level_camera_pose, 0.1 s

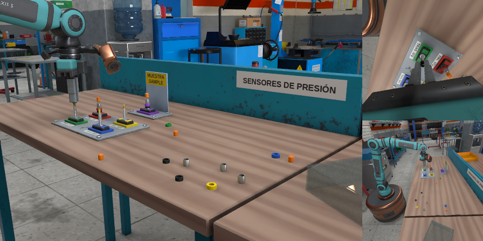R -335 211 1129, 0 100 0, 8 0 100, 10. Camera 296, -1 25 97, 100 2 0
R416553532500600500508500600010

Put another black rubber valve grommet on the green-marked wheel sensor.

R416553532500600500453500588010
